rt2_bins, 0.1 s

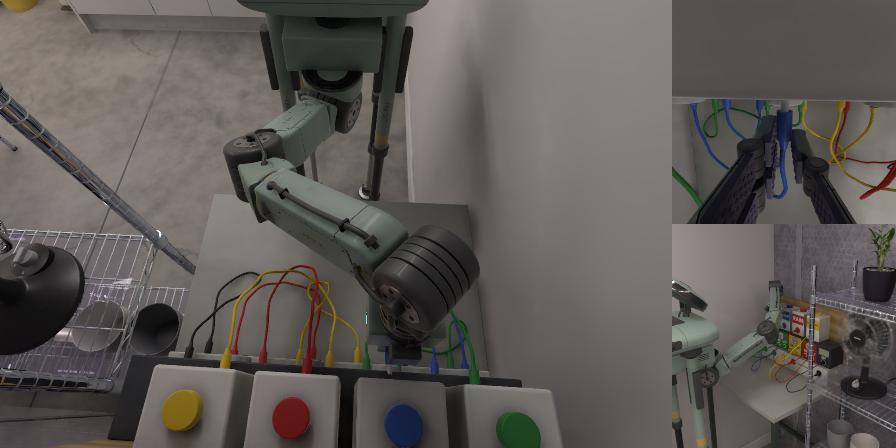R 784 120 262, 8 0 -100, 1 -100 0, 12. Base. Camera 864 55 802, -45 -4 -89, -6 100 -2

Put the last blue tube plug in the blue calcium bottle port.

0 128 128 128 128 128 128 255 128 128 128
